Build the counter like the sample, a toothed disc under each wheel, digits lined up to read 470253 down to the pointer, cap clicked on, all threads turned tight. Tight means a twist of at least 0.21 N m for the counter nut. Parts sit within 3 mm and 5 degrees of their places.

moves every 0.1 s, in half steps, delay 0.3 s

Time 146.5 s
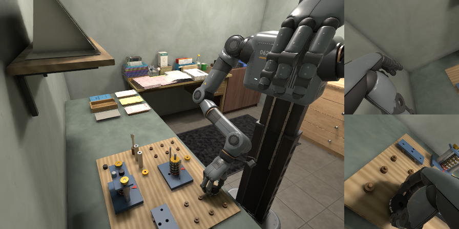C529 R544665384500600500412500453038t517519623i526574625m506574625r487541562e542603482 L547525323500600500576500565096t517513622i529394623m506393625r482393621e656477350

R500460500m500493498r500501497e488494501
R500440500e484492501
R496424504e486492501
R483420509r500501499e481488509
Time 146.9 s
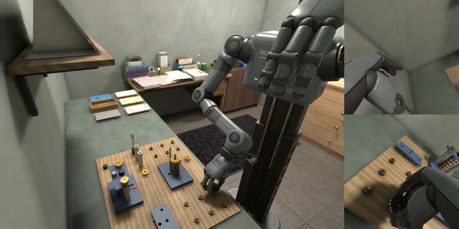C529 R544661384500600500412500453038t517519623i526573625m506574625r487541559e542603482 L547525323500600500576500565096t517513622i529394623m506393625r482393621e656477350

R469422518e477484516
R448432530e471478532
R431446541500502500500e468472546
R420460548e468468556
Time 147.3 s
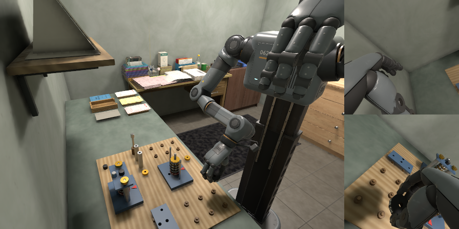C529 R542645385500600500412500453038t517519623i526573625m506574624r487542557e538601483 L547525323500600500576500565096t517513622i529394623m506393625r482393621e656477350

R414466550e469464560
R412468549e473460562
R412470551e477456560
R414478550502502502500e482456557
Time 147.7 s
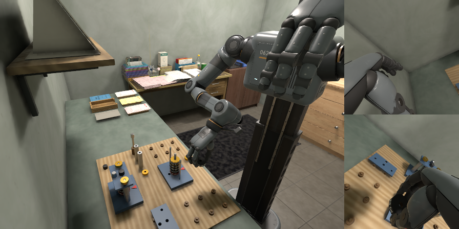C529 R527634394500600500411500454038t517519623i526573625m506574624r486542557e532595493 L547525323500600500576500565096t517513622i529394623m506393625r482393621e656477350

R422488544e486460549
R452506528
R483522511
R498520500
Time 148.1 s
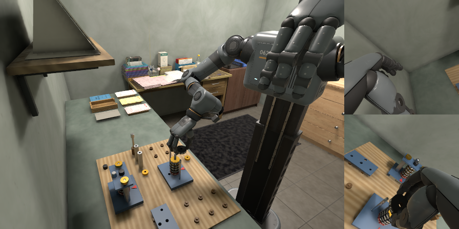C529 R508628405500600500411500454038t517519623i526573625m506574624r486542557e527586506 L547525323500600500576500565096t517513622i529394623m506393625r482393621e656477350

hold
hold
hold
R502510500498498500500
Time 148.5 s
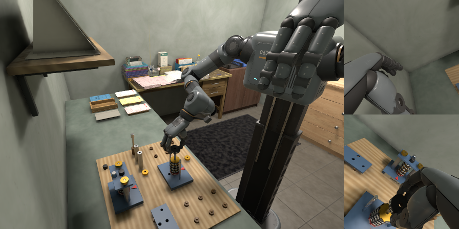C529 R503631407500600501411500454038t517519623i526573625m506574624r486542557e527583510 L547525323500600500576500565096t517513622i529394623m506393625r482393621e656477350

R502520500
R502520500500498500500
R500516500
R500514500
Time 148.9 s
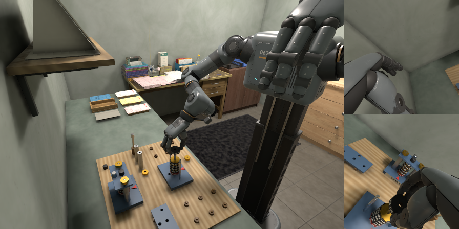C529 R504633407500600500411500454038t517519623i526573625m506574624r486542557e527583510 L547525323500600500576500565096t517513622i529394623m506393625r482393621e656477350

R500516500
R500526500
R500534500
R502528500
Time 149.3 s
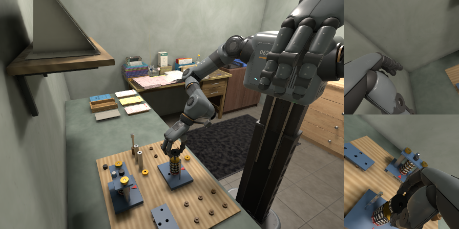C529 R504636407500600500412500453038t517519623i526573625m506574624r486542557e528584510 L547525323500600500576500565096t517513622i529394623m506393625r482393621e656477350

R500518500
hold
hold
hold
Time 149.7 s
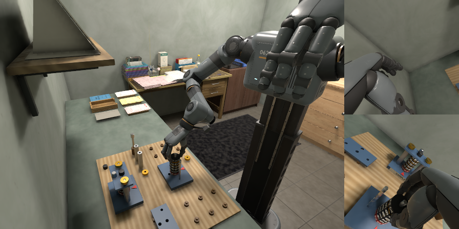C529 R504642407500600500412500453038t517519623i526573625m506574624r486542557e529586510 L547525323500600500576500565096t517513622i529394623m506393625r482393621e656477350

Rt500506499i500496499m500496499
Rt499500500i500499500m500499500
Rt500499500i500501500m500501500
Rt500499500i500502500m500502500
Rt501499500i500503500m500503500
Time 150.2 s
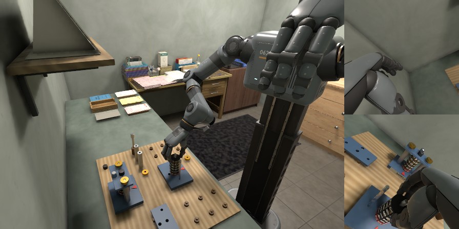C529 R504643407500600500412500453039t517518623i526573625m506574624r486542557e530587509 L547525323500600500576500565096t517513622i529394623m506393625r482393621e656477350

Rt500498500i500503500m500503500
Rt500496500i500505500m500504500r500499504
Rt500497500r500499505
Rr500499505
Rm500501500r500499506
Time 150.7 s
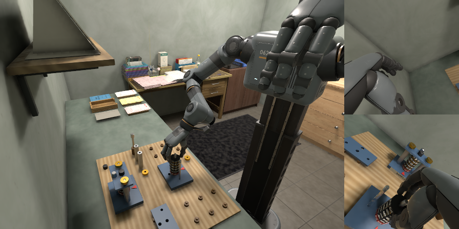C529 R504643407500600500412500453045t517516624i526577625m506577625r487542557e530587509 L547525323500600500576500565096t517513622i529394623m506393625r482393621e656477350

Rr500499505
R500498500
Rr500500502
R500498500
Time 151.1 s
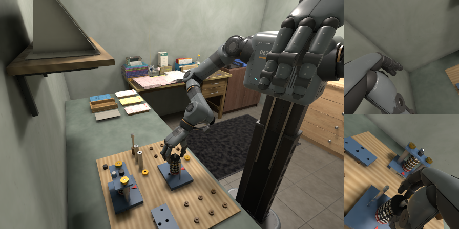C529 R504643407500600500412500453050t517513624i527580625m506580625r487541564e530587509 L547525323500600500576500565096t517513622i529394623m506393625r482393621e656477350

R500488500
R500472500
R500460500
R500458502e486484503
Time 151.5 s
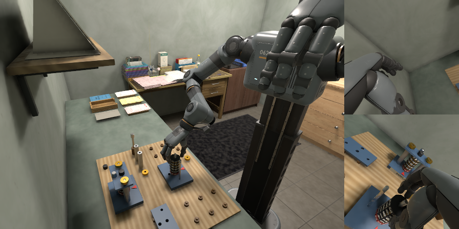C529 R504642407500600500412500453050t517513624i527580625m506580625r487540567e530587509 L547525323500600500576500565096t517513622i529394623m506393625r482393621e656477350

R502468500
R500484500
hold
hold
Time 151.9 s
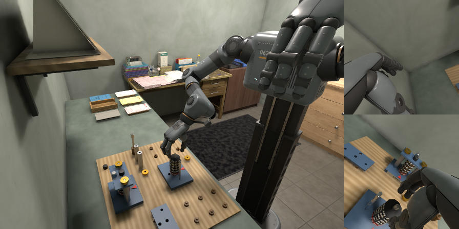C529 R504634407500600500412500453050t517513624i527580625m506580625r487540567e528584510 L547525323500600500576500565096t517513622i529394623m506393625r482393621e656477350

hold
R490486503500498500500t500505500i500495500m500495500
R473474508500496500500
R442482518500494500500t500505500i500495500m500495500
R414498528500490500500t500502500i500499500m500499500
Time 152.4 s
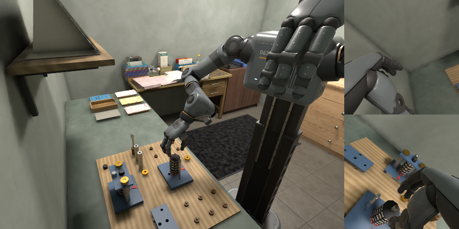C529 R504633407500600500412500453050t517513624i527580625m506580625r487540567e527584510 L547525323500600500576500565096t517513622i529394623m506393625r482393621e656477350

R399506530500488500500t500506499i500497499m500497499r500500498
R399506530500488500500t500499500i500499500m500499500r500499500e485460519
R399506530498490500500t500504500i500497500m500497500r500500499e483460513
R404508529498490502500t500499500i500500501m500501500r500500501
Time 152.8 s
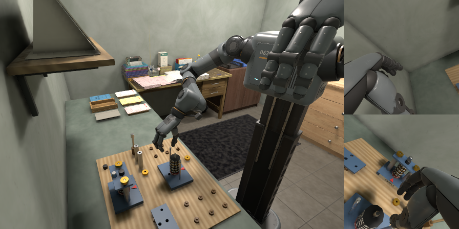C529 R492630411500600500414500449040t517518624i526575625m506575625r487540567e525578514 L547525323500600500576500565096t517513622i529394623m506393625r482393621e656477350

R422524524500490502500m500501500
R444540518t500499500i500501500
R471544510500498500500
R494538504
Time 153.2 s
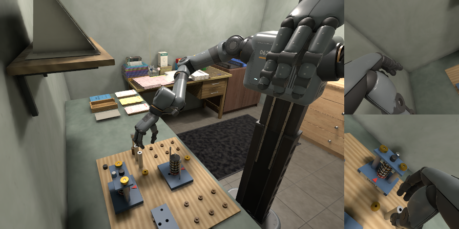C529 R470632418500600500419500442035t517521623i526573625m506573624r487540566e521570516 L546525323500600500576500565096t517513622i529394623m506393625r482393621e656477350

R502520500
hold
hold
hold
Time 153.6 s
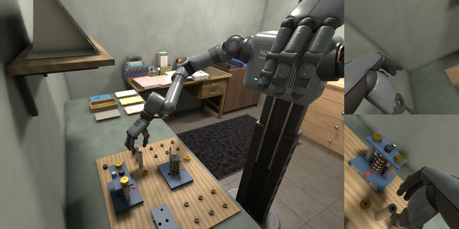C529 R462640420501600500421500439038t517520623i526574625m506574624r487540567e521572514 L546525323500600500576500565096t517513622i529394623m506393625r482393621e656477350

R500516500t500502500i500497500m500497500
R502530500t500505500i500495500m500495500
R502532500
R500526500t500504500i500495500m500495500
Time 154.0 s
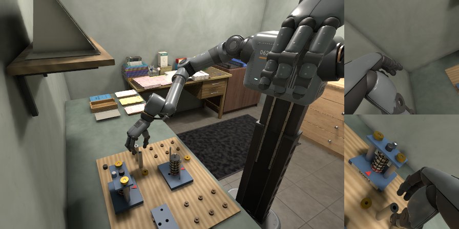C529 R463641420500600500420500439038t517520623i526574625m506574624r487540567e521572514 L547525323500600500576500565096t517513622i529394623m506393625r482393621e656477350

Rt500503500i500495500m500495500
R500504500t500503500i500495500m500495500
Rt500503500i500495500m500495500
Rt500504500i500495500m500495500
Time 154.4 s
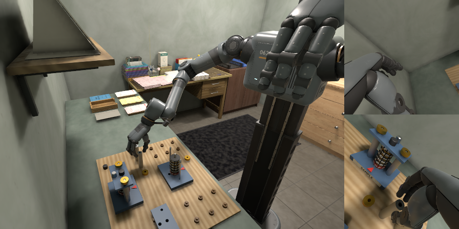C529 R463647420500600500420500439028t517524623i526569625m506569624r487540567e522576513 L547525323500600500576500565096t517513622i529394623m506393625r482393621e656477350

Ri500495500m500495500
Rt500504500i500495500m500495500
Rt500499500i500500499m500495500
Rt500501500i500498500m500499500
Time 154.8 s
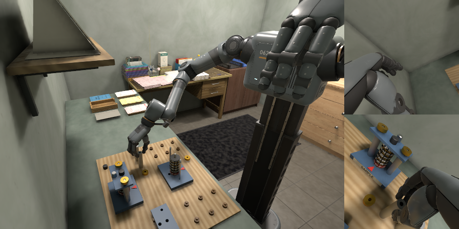C529 R463648420500600500420500439019t517528623i525563625m506563625r487540567e523576512 L547525323500600500576500565096t517513622i529394623m506393625r482393621e656477350

Rt501506499i500496499m500499499r500500499
Rt501511497i499494498m500498498r500500497
Ri500495498
Ri500494498m500497498r500500497
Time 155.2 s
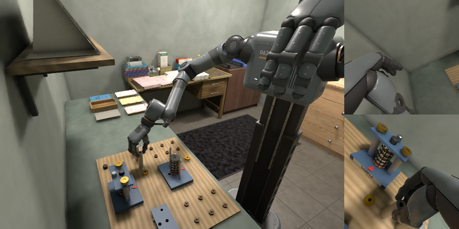C529 R463648420500600500420500439016t517527624i525561625m506558625r487540567e523576512 L547525323500600500576500565096t517513622i529394623m506393625r482393621e656477350

R502496500t501509498r500500497
R502480500m500496499r500500497
R504458498r500500497
R523438490
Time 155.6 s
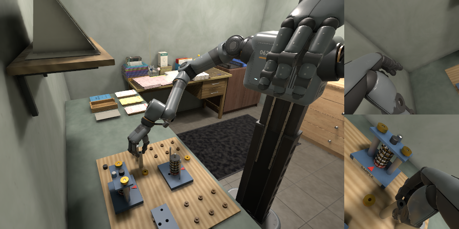C529 R463648420500600500420500439014t517530623i525561625m506559624r487540564e523576512 L547525323500600500576500565096t517513622i529394623m506393625r482393621e656477350

R550426478t501510497i499493498r500501497
R573426467t501512497m500496498e493480508
R585432458500498500500t501513497i499492498r500501498
R590434455r500501498
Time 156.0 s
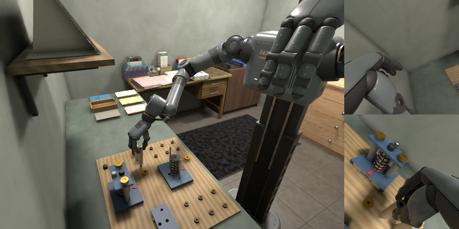C529 R465640419500600500420500439014t517529623i525561625m506558624r487540560e522573515 L546525323500600500576500565096t517513622i529394623m506393625r482393621e656477350

R592436455
R592438457m500495498r500501499
R592438457
R592438457e484514451
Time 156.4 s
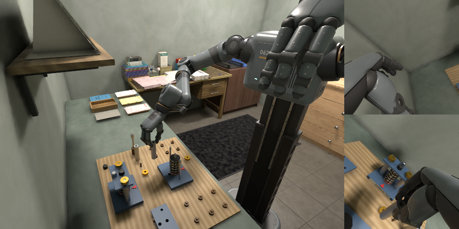C529 R482625410500600499421499439013t516530623i525561625m506559624r487542557e521571515 L547525323500600500576500565096t517513622i529394623m506393625r482393621e656477350

R585448458e484514445
R554484472
R521518488
R504522498
